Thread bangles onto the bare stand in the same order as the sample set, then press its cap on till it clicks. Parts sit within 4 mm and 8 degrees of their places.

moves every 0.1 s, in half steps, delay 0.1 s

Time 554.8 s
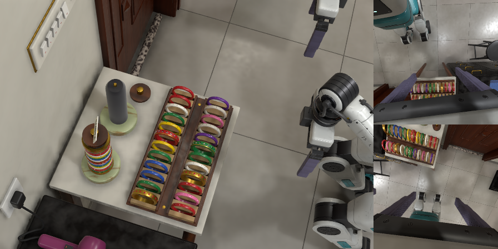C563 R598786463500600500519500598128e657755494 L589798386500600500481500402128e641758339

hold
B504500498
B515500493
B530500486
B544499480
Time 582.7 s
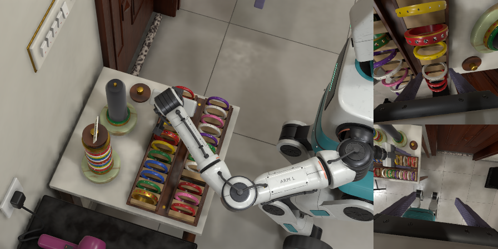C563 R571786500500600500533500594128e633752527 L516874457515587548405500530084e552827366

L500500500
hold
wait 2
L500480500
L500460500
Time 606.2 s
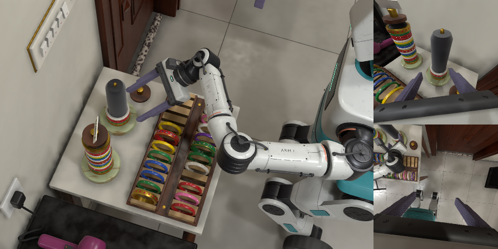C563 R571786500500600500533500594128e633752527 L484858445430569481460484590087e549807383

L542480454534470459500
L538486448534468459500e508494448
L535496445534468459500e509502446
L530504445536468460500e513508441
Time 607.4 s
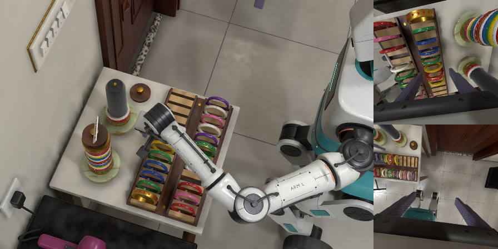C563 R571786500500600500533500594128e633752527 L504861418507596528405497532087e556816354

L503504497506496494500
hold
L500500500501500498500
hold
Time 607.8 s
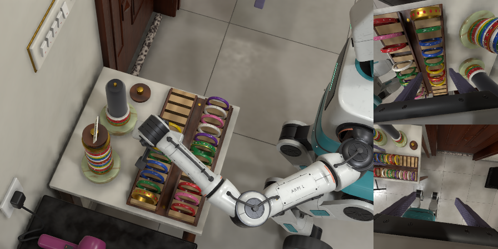C563 R571786500500600500533500594128e633752527 L504861417510594533404500530087e557817353

hold
L500520500
L500538500
L500548500
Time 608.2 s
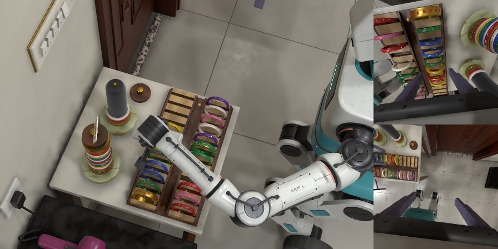C563 R571786500500600500533500594128e633752527 L504864417510594533405500530087e557818353

L500548500
L500538500
L500522500499500502474
L500510500
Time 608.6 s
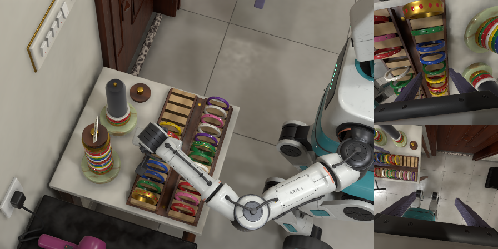C563 R571786500500600500533500594128e633752527 L504873417510594533404500530087e558822352

hold
hold
hold
hold
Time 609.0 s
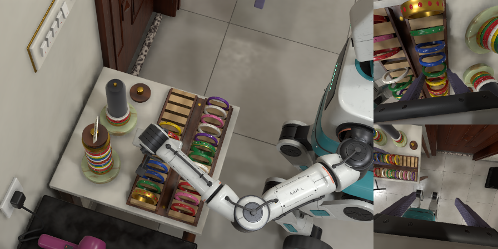C563 R571786500500600500533500594128e633752527 L504874417510594532405500530070e558822351

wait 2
L500480500
L500462500
L497452503496504505500e495474507
L496452505490510511500e497468509
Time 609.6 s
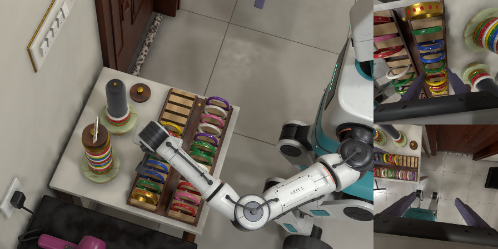C563 R571786500500600500533500594128e633752527 L504867417509595531405498531070e557819352

L491448507484514520500
L486446510480518525500
L481444512477522530500
L476442515473524533500
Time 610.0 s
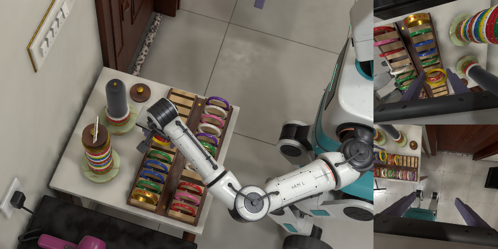C563 R571786500500600500533500594128e633752527 L501855419494598517411487544070e555811357

L470440517472526537500
L467438520471526539500
L464436523471526540500
L459436526468528542500
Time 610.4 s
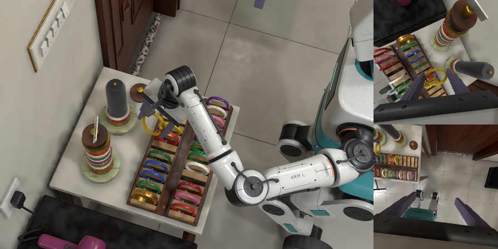C563 R571786500500600500533500594128e633752527 L494842424468595500428476565070e553803364

L456440529467530544500e499464533
L452442532469530544500e501468528
L452446534469528546500e502474524
L450452537469528546500
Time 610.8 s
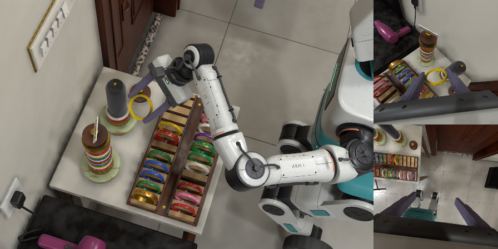C563 R571786500500600500533500594128e633752527 L484829430438577489453474584070e553796371

L452462540467530544500
L453472543469530540500
L455486541471528539500
L460500541473526533500
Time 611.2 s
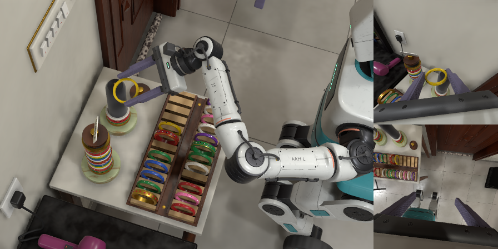C563 R571786500500600500533500594128e633752526 L473823439415552489479486597070e553796375

L470510536478522526500
L478514526482516519500
L488512517488512515500
L494508511493508508500
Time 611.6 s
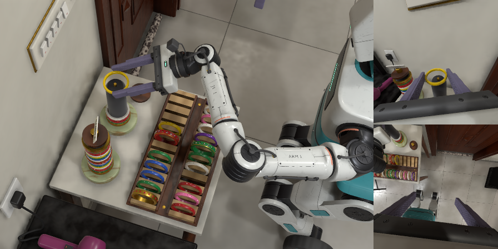C563 R571786500500600500533500594128e633752526 L468825445407536494493498600070e552799377

L497504503497504503500
L497502501497502501500
hold
hold
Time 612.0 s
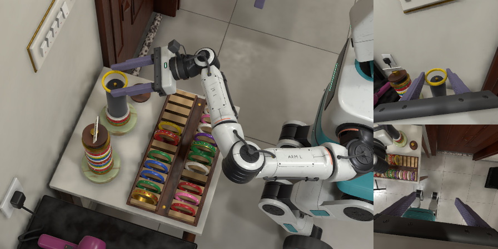C563 R571786500500600500533500594128e633752526 L468826446406534496496500600070e552799377

hold
L500516500
L500534500
L500552500
L500566500
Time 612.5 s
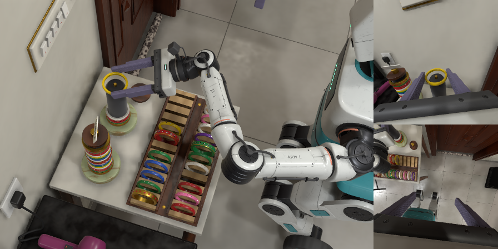C563 R571786500500600500533500594128e633752526 L468830446406534496495500600070e551802377

L500582500e493530508
L500590500
L500588500
L500580500
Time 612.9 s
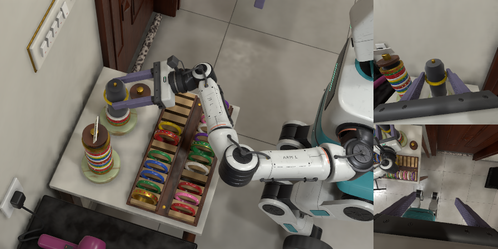C563 R571786500500600500533500594128e633752527 L468848446406534496495500600070e549810378

L500564500
L500550500
L500534500
L500520500500500500517
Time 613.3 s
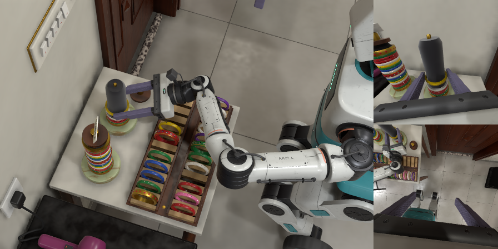C563 R571786500500600500533500594128e633752527 L468862446406534496495500600070e549816379

L500508500
hold
hold
hold
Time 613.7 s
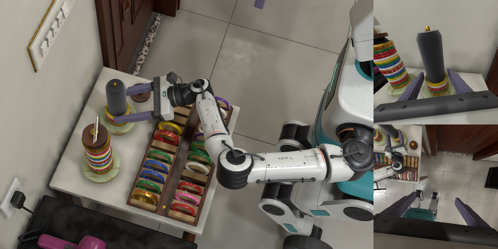C563 R571786500500600500533500594128e633752527 L468863446406534496495500600087e549817380

L500500500
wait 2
L521494501505496491500
L540486502511492483500
L552478497518488473500
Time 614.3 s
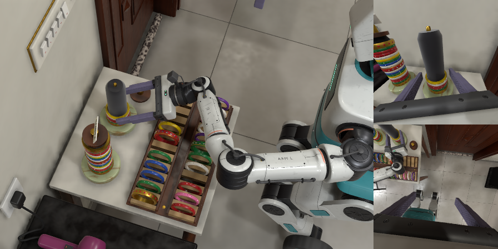C563 R571786500500600500533500594128e633752527 L472862446409540495492496600087e549815379

L557478491523482466500
L556476480526478463500
L554478468529474460500e507470475
L546478455533470456500e509476463
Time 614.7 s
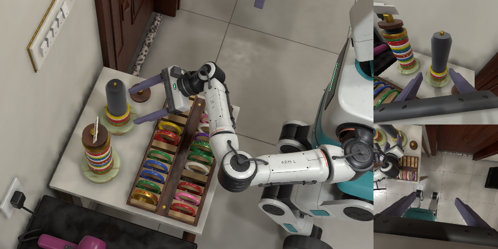C563 R571786500500600500533500594128e633752527 L484857442424564492474481595087e550810374

L538480448533468456500
L531486439531466456500
L527492437530464458500
L525498437530464458500
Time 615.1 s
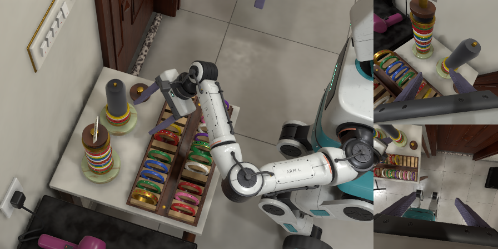C563 R571786500500600500533500594128e633752527 L491853430450587495445473579087e553808365

L522504438530466458500
L521512442530466458500
L523518447531466456500
L523520453531468456500
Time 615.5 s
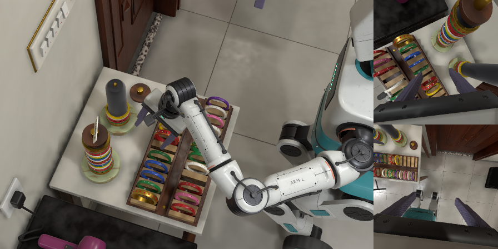C563 R571786500500600500533500594128e633752527 L496856417481598508419480555087e555811356

L523522459530470458500
L519522471528474463500
L516520478523478470500
L511514487516484478500
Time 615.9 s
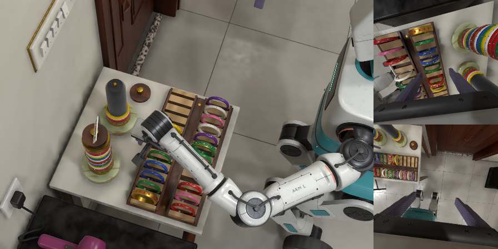C563 R571786500500600500533500594128e633752527 L501860410505596527406495534087e558816351

L506506494509490486500
L503502497505494493500
L503502499503498497500
L500502500
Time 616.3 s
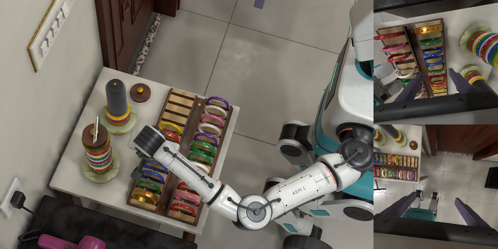C563 R571786500500600500533500594128e633752527 L502861409510594533404500530087e558817351

hold
hold
hold
L500520500
L500538500e503508492
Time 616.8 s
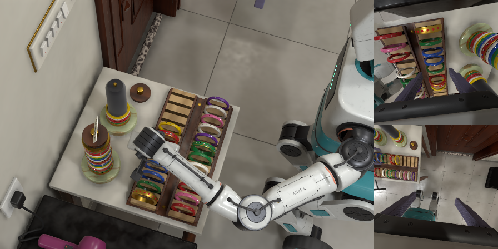C563 R571786500500600500533500594128e633752527 L502861409510594533405500530087e558818351

L498548499
L498546499
L500538500
L500524500500500500474
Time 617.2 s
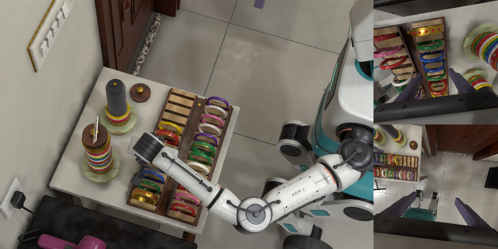C563 R571786500500600500533500594128e633752527 L502872409510594533405500530087e559821349

L500512500
hold
hold
hold
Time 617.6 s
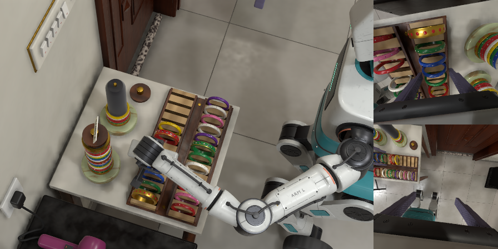C563 R571786500500600500533500594128e633752527 L502874409510594533405500530080e559821349

hold
hold
hold
L500480500
L500460500497500501500
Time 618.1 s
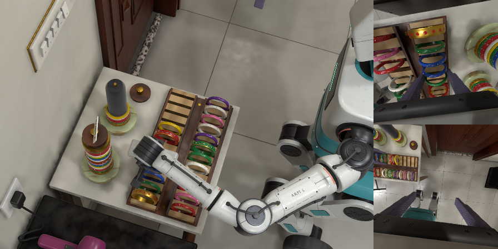C563 R571786500500600500533500594128e633752527 L502874409510594533405500530070e559821349

L501450504490506509500
L499452508482514519500
L494450511477520530500
L490446511473524535500
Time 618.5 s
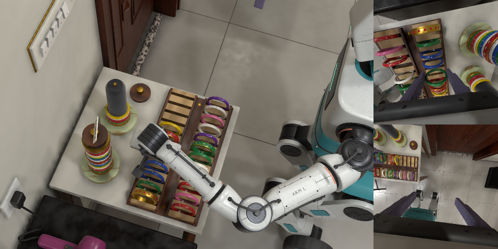C563 R571786500500600500533500594128e633752527 L501863410502597524407493537070e558816351

L484438514472528537500e494458517
L479434516472528537500
L475432521472528537500
L469430527472528537500
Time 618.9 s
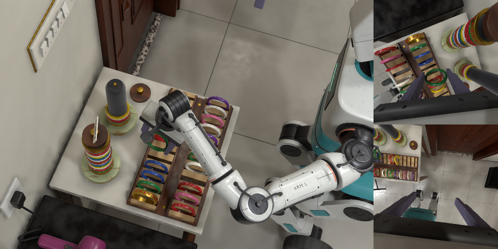C563 R571786500500600500533500594128e633752526 L498849413478597505421479557070e556807355

L463428533472526537500
L459430538472526537500
L452436544472526537500
L448442551471526539500
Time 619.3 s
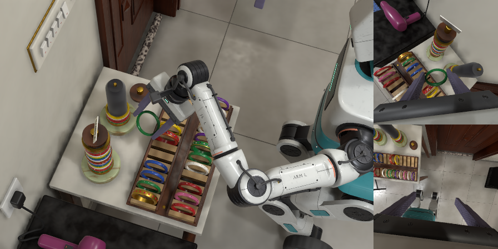C563 R571786500500600500533500594128e633752526 L489834421452587492441475577070e554800365

L443450558471528540500
L442460562470528542500e496480541
L443474563469530544500
L446486561469530544500
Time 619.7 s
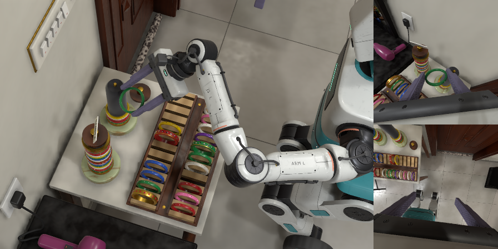C563 R571786500500600500533500594128e633752526 L477824434426566487466480592070e553796375

L457504555471530540500
L469514544473528535500
L484514528480520525500
L493510514488514515500
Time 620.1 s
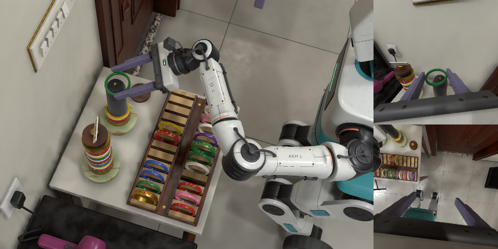C563 R571786500500600500533500594128e633752527 L468824444409540492490495599070e551799378

L495506507493508508500
L497504501496504505500
hold
L500500500
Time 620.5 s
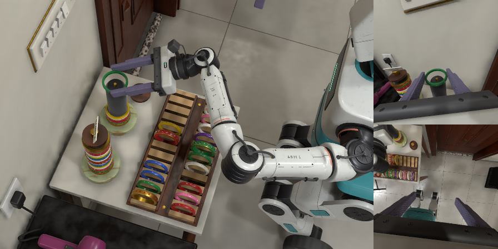C563 R571786500500600500533500594128e633752527 L468825446406534496495500600070e551800376

hold
hold
L500514500
L500532500
L498550499
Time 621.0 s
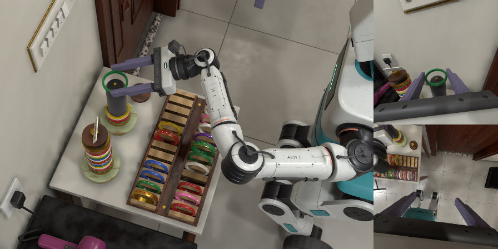C563 R571786500500600500533500594128e633752527 L468827446406534496495500600070e551802377

L498564499
L500578500
L502586501
L502584501e495532507
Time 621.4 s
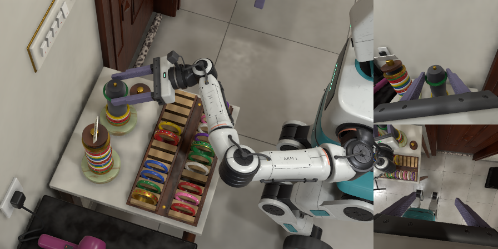C563 R571786500500600500533500594128e633752527 L467842446406534495495500600070e550810377

L500574500
L500560500
L500550500
L500534500
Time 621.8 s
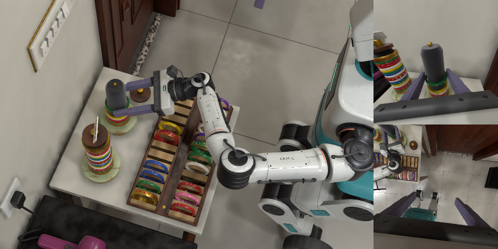C563 R571786500500600500533500594128e633752527 L468857446406534495495500600070e549816379

L500520500500500500517
hold
hold
hold
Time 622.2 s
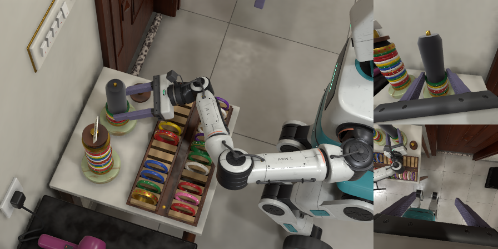C563 R571786500500600500533500594128e633752527 L467861446406533495495500600070e549817379

hold
L500500500
hold
hold
L521494501506498489500
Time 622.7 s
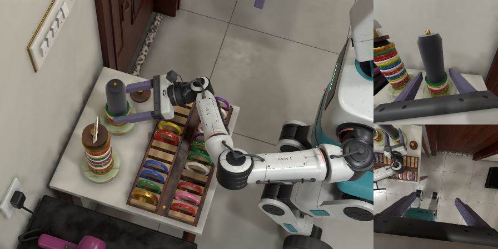C563 R571786500500600500533500594128e633752527 L468861446406534495495500600087e549817379

L544488501512494479500
L557482495519488471500
L560482486524482464500
L557480472526478458500
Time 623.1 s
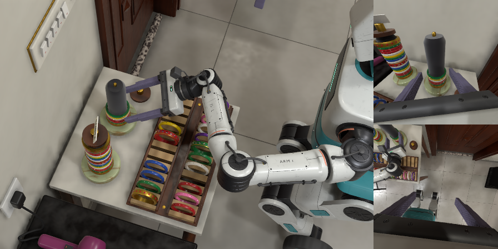C563 R571786500500600500533500594128e633752527 L479858445415553494486488598087e550813375

L551480459528474457500
L543482445530470458500
L536486436529466455500
L526490428529464455500
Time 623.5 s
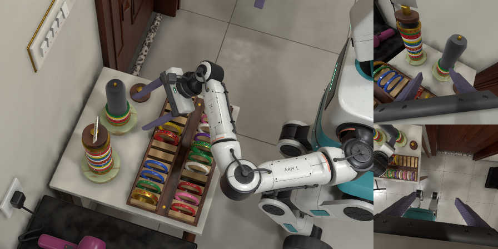C563 R571786500500600500533500594128e633752527 L489854434438578493460476588087e552810367

L520494426530462458500e516488457
L516500425529462460500e515496459
L516504427529464460500e514506460
L518514432530466458500
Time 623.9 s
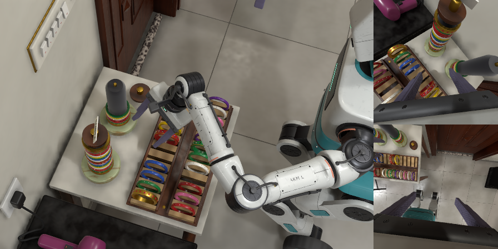C563 R571786500500600500533500594128e633752527 L493854418467594500430476567087e555810358

L519518437530466458500
L518522445532468458500
L520524452532470458500
L517522464527474465500
